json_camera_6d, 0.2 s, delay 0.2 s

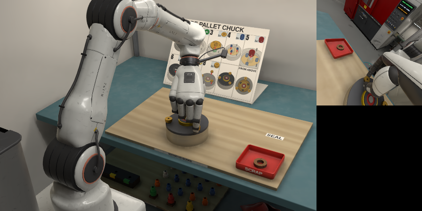R 124 64 1287, 7 88 48, -14 48 -86, 7, tips 21 46 175, 22 86 178, 9 63 89, -14 60 80, -31 60 72. Base. Camera 776, -6 -87 -49
{"arm": {"position": [0.124, 0.064, 1.287], "rotation": [0.988, 0.010, -0.153, -0.139, 0.483, -0.864], "gripper": 0.007, "thumb": [0.021, 0.046, 0.175], "index": [0.022, 0.086, 0.178], "middle": [0.009, 0.063, 0.089], "ring": [-0.014, 0.060, 0.080], "little": [-0.031, 0.060, 0.072]}, "base": [0.000, 0.000, 0.000]}

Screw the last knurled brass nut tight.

{"arm": {"position": [0.125, 0.062, 1.289], "rotation": [0.814, 0.237, -0.531, -0.578, 0.423, -0.697], "gripper": 0.000, "thumb": [0.024, 0.058, 0.172], "index": [0.024, 0.072, 0.173], "middle": [0.009, 0.064, 0.089], "ring": [-0.015, 0.061, 0.079], "little": [-0.031, 0.059, 0.072]}, "base": [0.000, 0.000, 0.000]}
